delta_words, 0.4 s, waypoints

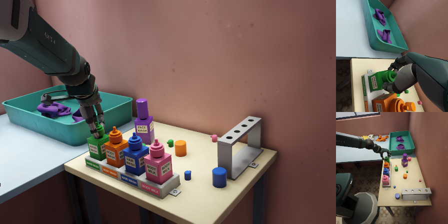R -232 355 829, 10 100 1, -3 -1 100, 37, tips 15 21 124, 24 73 125, 7 73 124. Base. Camera 1269, -3 35 93, 100 7 0

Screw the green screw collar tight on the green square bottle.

R left 3 down 1 near 2 tipaway 8 ccw 30 tipright 26 open 2t500500500i500501500m500501501 B500500500
